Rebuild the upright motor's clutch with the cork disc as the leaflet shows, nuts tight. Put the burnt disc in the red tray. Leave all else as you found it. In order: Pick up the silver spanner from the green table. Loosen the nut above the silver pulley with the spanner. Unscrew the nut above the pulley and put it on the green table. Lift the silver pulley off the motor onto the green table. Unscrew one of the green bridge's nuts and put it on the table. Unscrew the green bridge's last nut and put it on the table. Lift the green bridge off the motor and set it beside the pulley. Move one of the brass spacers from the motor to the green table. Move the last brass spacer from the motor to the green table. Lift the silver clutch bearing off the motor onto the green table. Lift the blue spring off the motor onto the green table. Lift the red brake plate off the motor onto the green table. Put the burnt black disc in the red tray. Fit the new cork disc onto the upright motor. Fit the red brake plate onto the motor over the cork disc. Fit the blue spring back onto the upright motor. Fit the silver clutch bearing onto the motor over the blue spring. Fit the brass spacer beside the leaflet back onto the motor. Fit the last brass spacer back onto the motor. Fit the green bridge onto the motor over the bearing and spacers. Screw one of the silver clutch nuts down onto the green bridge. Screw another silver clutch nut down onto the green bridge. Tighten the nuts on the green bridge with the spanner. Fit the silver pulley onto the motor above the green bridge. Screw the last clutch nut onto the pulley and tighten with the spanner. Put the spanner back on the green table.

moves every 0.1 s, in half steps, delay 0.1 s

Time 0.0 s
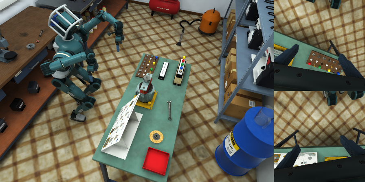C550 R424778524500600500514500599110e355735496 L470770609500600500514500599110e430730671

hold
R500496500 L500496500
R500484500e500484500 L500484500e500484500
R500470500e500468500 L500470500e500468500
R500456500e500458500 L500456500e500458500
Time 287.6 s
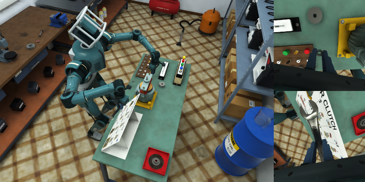C550 R480767439500600500585500448017e408728424 L549812572501600500450500413016e509754636

L476390460500392500500
L471406442502392500500
L467428423502392500500
L464458409502396500500
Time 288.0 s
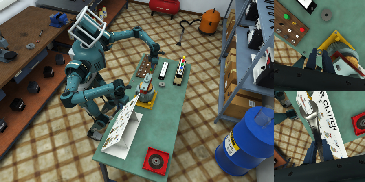C550 R480767439500600500585500448017e408728424 L544788563500600500527500404016e511744630

L464482407500404500500
L472510430500432500500
L480524458500456500500
L493520485500478500500
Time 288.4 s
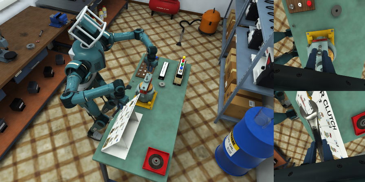C550 R480767438500600500585500448017e408728424 L536783545500600501581500441016e514740616

L498508496
hold
L500500500
L500500500500498500500
L505502506500484500500
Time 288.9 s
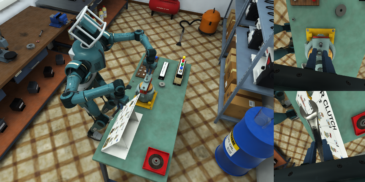C550 R480767438500600500585500448017e408728424 L535786543500600500586500449016e514741614

L507502511500470498500
L509502513500466498500
L507502511500468500500
L505506508500480500500
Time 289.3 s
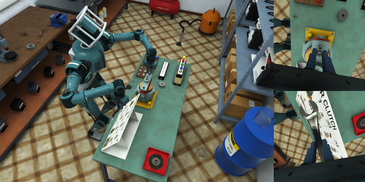C550 R480767438500600500585500448017e408728424 L536786545500600500594500465016e514741616

L503508506
L502512502
L500516500e500500500
L500518500
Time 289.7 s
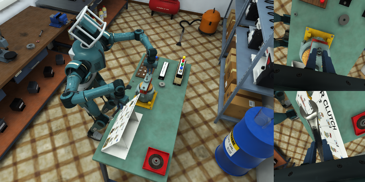C550 R480767438500600500585500448017e408728424 L537788546500600500596500473016e514742617

L500516500
hold
L500504500
hold
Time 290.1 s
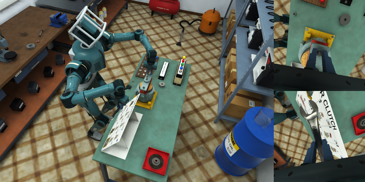C550 R480767438500600500585500448017e408728424 L537791546500600500596500473016e514743617

hold
L500502500500548500500
L500502500500596502500
L500500500500618502500
L500500500498618502500
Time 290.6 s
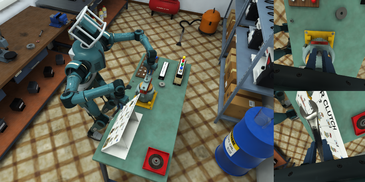C550 R480767438500600500585500448017e408728424 L537791546500600500582500443016e514743617

L500500500498618502500
L500500500498618502500
L500500500498618500500
L500500500498618500500
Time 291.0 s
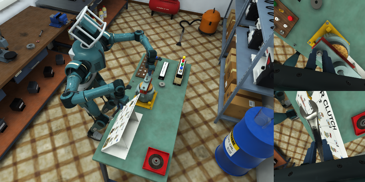C550 R480767438500600500585500448017e408728424 L537791546500600500509500400016e514744617

L500500500498618502500
L500500500498618502500
L500500500498618500500e500496500
L500500500498618500500
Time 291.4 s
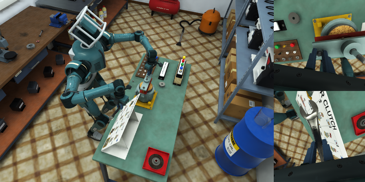C550 R480767438500600500585500448017e408728424 L537791546500600500429500430016e514745617

L500500500498618500500
L500500500498616502500
L500500500498616502500
L500500500498618502500
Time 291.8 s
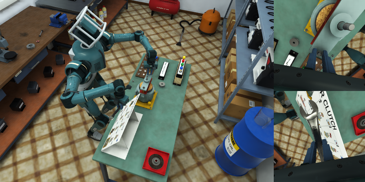C550 R480767438500600500585500448017e408728424 L537791546500600500400500509016e514745617

L500500500498620502500
L500500500498618500500
L500500500498618500500
L500500500500618500500
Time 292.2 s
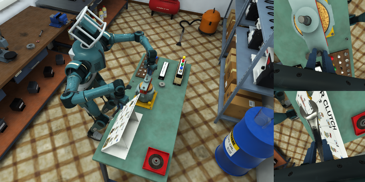C550 R480767438500600500585500448017e408728424 L537791546500600500443500582016e514746617

L500500500500618500500
L500500500498620502500e500496500
L500502500498618502500
L500502500500610500510
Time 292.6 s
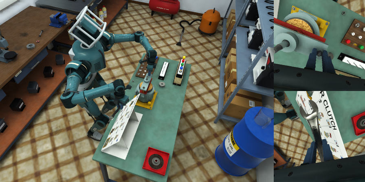C550 R480767438500600500585500448017e408728424 L537791546500600500526500596016e514746617

L500502500500570500500
L500500500500526500500
hold
L500500500500492500500
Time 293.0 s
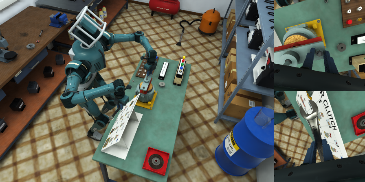C550 R480767438500600500585500448017e408728424 L537792546500600500571500570026e514747617

L500500500500450500500
L500500500500408500500
L500500500500388498500
L500500500500384498500
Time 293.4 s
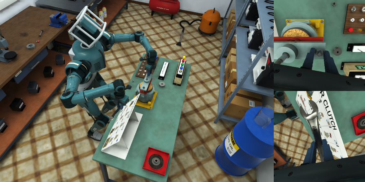C550 R480767438500600500585500448017e408728424 L537791546500600500543500590026e514747617

L500500500500382500500
L500500500500382500500
L500500500502382500500e500494498
L498500500502380500500
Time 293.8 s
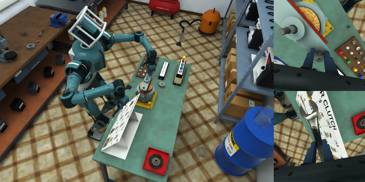C550 R480767438500600500585500448017e408728424 L537791546500600500460500592026e514747617

L500498500502380498500
L500500500500382498500
L500500500500384498500
L500500500500384500500
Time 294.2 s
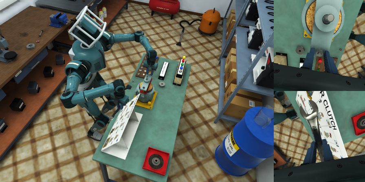C550 R480767438500600500585500448017e408728424 L537791546500600500404500527026e514746617

L500500500500382500500e500494500
L500500500502382500500
L500500500502382498500
L500500500500380498500
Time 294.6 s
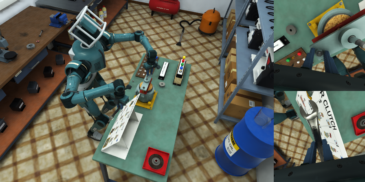C550 R480767439500600500585500448017e408728424 L537791546500600500417500444026e514745617

L500500500500380498500
L500500500500380500500
L500500500502384500500e498492502
L500500500502382500500
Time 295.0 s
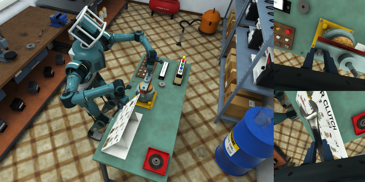C550 R480767438500600500585500448017e408728424 L537792546500600500501500400026e514744617

L500498500502382500500
L500498500500380498500
L500500502500382498500
L500500502500390500500
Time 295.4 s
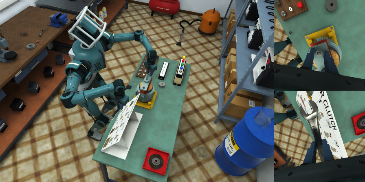C550 R480767438500600500585500448017e408728424 L537791546500600500570500428026e514744617

L500500500500430500500
hold
hold
hold
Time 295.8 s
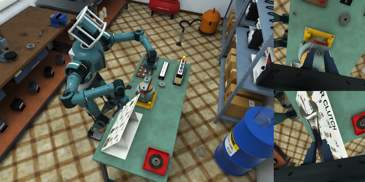C550 R480767438500600500585500448017e408728424 L537791546500600500596500473026e514744617

L500500500500500500474
hold
hold
L500500500
hold
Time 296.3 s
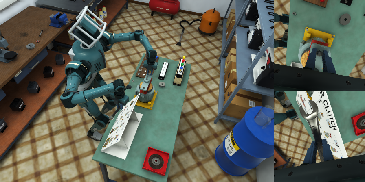C550 R480767438500600500585500448017e408728424 L537791546500600500596500473018e514744617

hold
L500500500500526500500
L500500500500572500500
L500500500500606502500
L500500500500616502500
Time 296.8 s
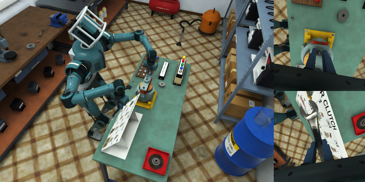C550 R480767438500600500585500448017e408728424 L537791546500600500587500451017e514744617

L500500500500620500500
L500500500498620500500
L498500500498618502500e500494500
L498500500498616502500
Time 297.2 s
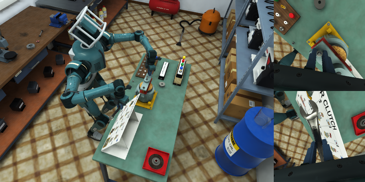C550 R480767438500600500585500448017e408728424 L537791546500600500518500402016e514745617

L498500500500618502500
L498500500500620502500
L498500500498618502500
L498500500498618502500
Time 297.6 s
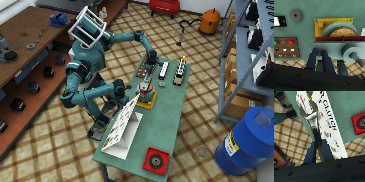C550 R480767438500600500585500448017e408728424 L537791546500600500429501430016e514745617

L500500500498618502500
L500500500498618502500
L500500500500616502500
L500500500500618502500
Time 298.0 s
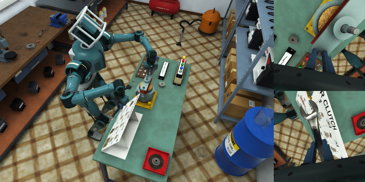C550 R480767438500600500585500448017e408728424 L537792546500600500400500498016e514746617

L500500500498618502500
L500500500498620502500
L500500500500618502500
L500500500500618502500
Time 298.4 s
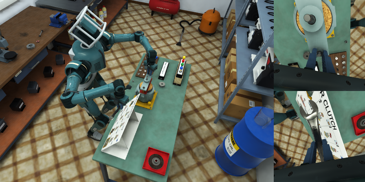C550 R480767438500600500585500448017e408728424 L537792546500600500434500575016e514746617

L500500500500620502500e500498498
L500500500498618502500
L500500500498618502500
L500500500498620502500
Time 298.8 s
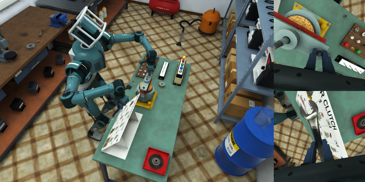C550 R480767438500600500585500448017e408728424 L537792546500600500515500599016e514747617

L500500500500594500510
L500500500500544500500
hold
hold
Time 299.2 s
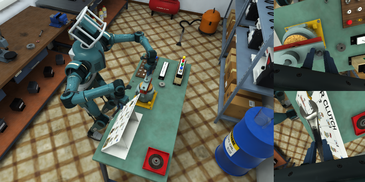C550 R480767438500600500585500448017e408728424 L537792546500600501571499570026e514747617

L500500500500474500500
L500500500500428500500
L500500500500394498500e500490500
L500500500500384498500
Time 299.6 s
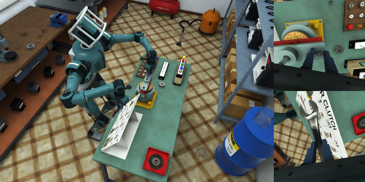C550 R480767438500600500585500448017e408728424 L537792546500600500552500585026e514747617

L500500500500384500500
L500500500500382500500
L500500500502382500500
L500500500502382498500
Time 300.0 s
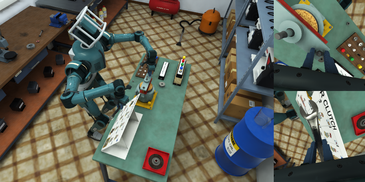C550 R480767438500600500585500448017e408728424 L537792546500600500470500595026e514746617

L500500500500382498500
L500500500500382498500
L500500500500382500500
L500500500502380500500
